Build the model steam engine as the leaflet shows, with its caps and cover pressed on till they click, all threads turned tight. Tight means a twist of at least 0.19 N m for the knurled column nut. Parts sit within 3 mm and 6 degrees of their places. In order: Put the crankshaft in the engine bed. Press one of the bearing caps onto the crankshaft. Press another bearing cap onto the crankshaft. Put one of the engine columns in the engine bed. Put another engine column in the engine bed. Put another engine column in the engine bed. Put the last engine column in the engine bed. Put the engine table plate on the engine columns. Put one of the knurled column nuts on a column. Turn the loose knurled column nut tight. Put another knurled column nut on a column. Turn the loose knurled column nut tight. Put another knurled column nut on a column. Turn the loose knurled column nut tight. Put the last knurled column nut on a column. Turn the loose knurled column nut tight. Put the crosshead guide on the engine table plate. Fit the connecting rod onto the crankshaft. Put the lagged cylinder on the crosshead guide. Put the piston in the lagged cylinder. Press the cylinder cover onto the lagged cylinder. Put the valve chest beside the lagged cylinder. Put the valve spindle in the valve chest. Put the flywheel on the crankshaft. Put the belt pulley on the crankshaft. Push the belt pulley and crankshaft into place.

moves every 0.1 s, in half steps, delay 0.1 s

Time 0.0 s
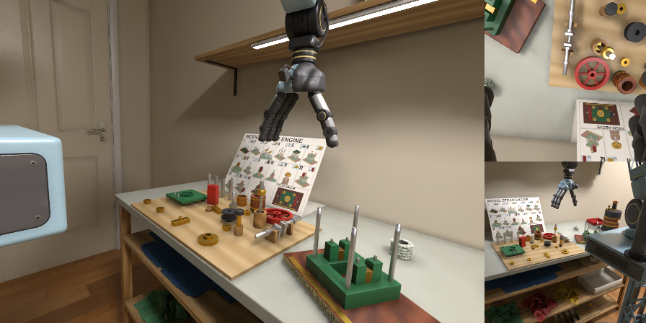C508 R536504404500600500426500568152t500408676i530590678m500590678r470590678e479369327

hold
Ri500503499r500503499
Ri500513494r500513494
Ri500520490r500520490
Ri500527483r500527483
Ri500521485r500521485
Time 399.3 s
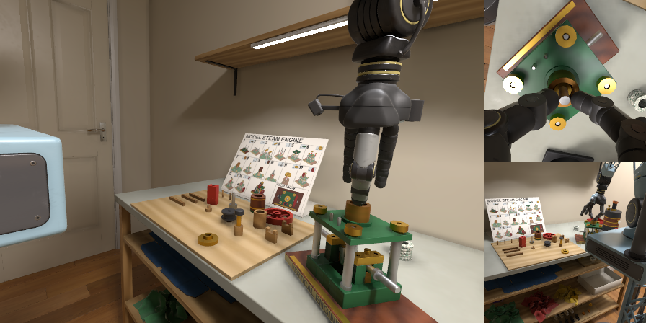C508 R553524350502600508550492586013t500480675i530594676m500517678r470595676e482367312

Rt500499501i500520489r500517491
Rt500499501i500519489m500502500r500517490
Rt500499501i500515490r500515490
Ri500511491r500512490
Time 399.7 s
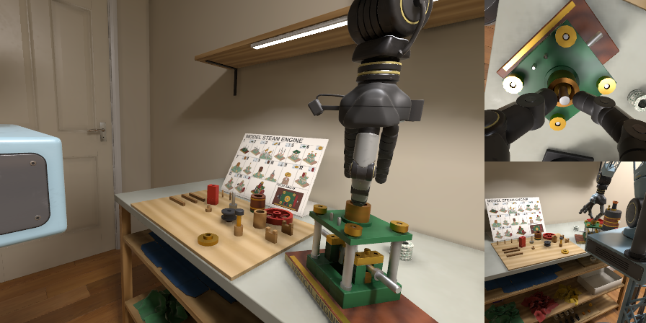C508 R553524350502600508550492586017t500479675i530612667m500519678r470610669e482367312

Ri500508493r500510492
R500488500t500496500m500504500
R500470500t500492500i500503497m500508500
R498458505500504500500t500490500i500505496m500511500r500503497
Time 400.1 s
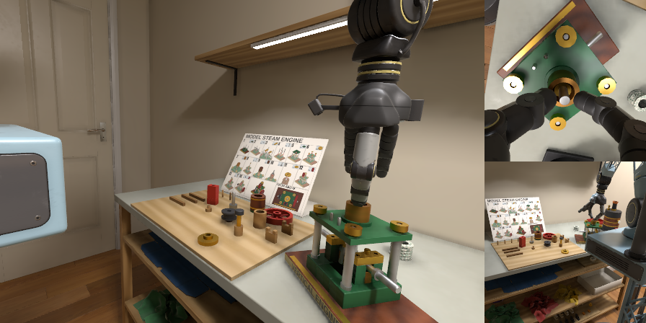C508 R553523350502600508550492586019t500478676i530620661m500520678r470622660e482367312

R494460513498508501500t500488500m500511501
R489468534498514501500t500488500m500511501
R480476562498522501500t500488500m500511500r500503497
R470484589498528501500t500489500m500511500r500504496
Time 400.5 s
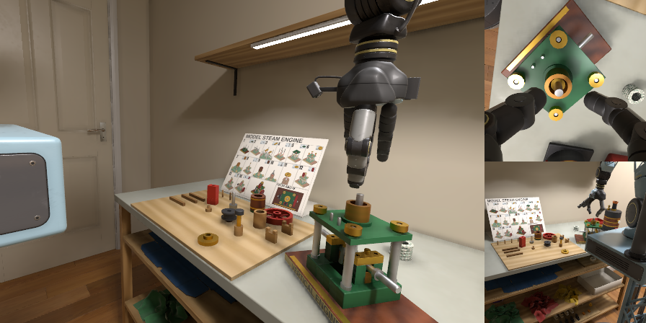C508 R552515353502600507555493583045t500465676i530623659m500533678r470622660e476364313

R463498611498532501500
R460510620498534501500m500504500
R458516621498534501500
R458518621500536500500
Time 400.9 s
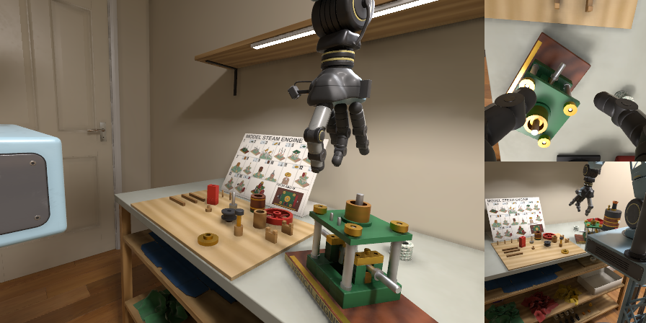C508 R545514375503600505573494568065t500455676i530623659m500543678r470622660e473365325

R457522619500538500500
R457526617500540500500e496526573
R454530616500542500500e493530577
R455532613500544500500e485534584
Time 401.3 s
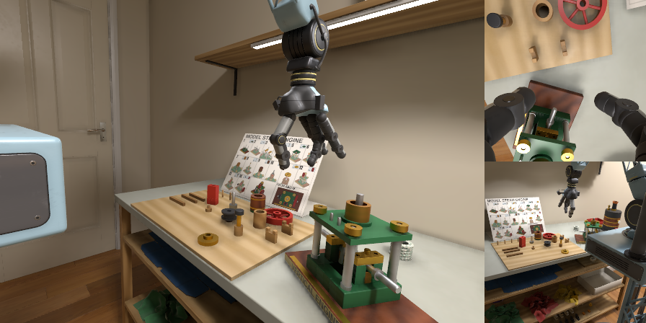C508 R535518401504600503589495545066t500455676i530623659m500543678r470622660e471370341

R454534614500546500500
R451538613500548500500
R452544610502550499500
R458550602503548501500
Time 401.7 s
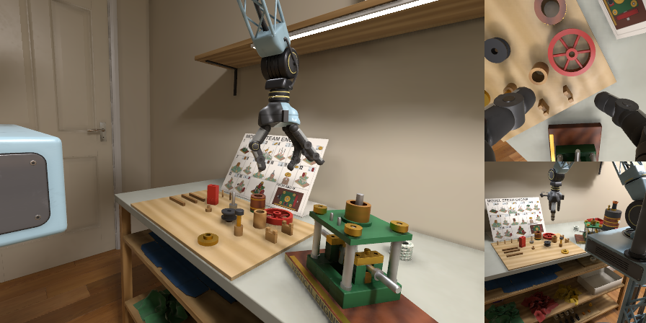C508 R526526425504600500599496512066t500455676i530623658m500543678r470622660e467378360

R463554587501542502500
R473552563501530502500
R485546535500518500500
R495542515502508499500
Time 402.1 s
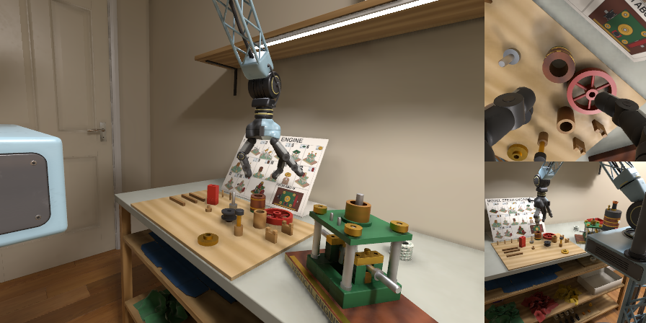C508 R517537444503600499598497482066t500455676i530623658m500543678r470622660e463389377

R499544504
R500536500
hold
R499502498500500500500
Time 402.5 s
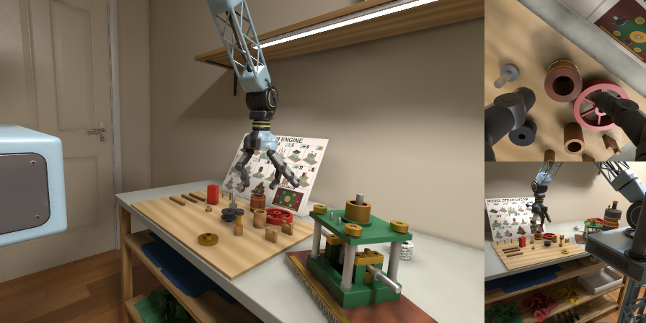C508 R517546446503600499598497478066t500455676i530623658m500543678r470622660e465395381

hold
hold
R500514500
R500528500
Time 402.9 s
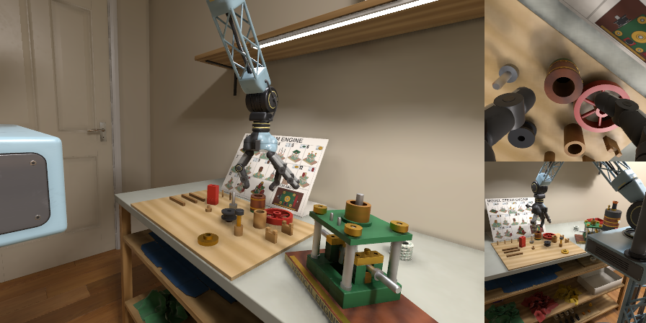C508 R517547446503600499598497478066t500455676i530623658m500543678r470622660e465395382

R500542500
R500546500
R499540498
R500528500
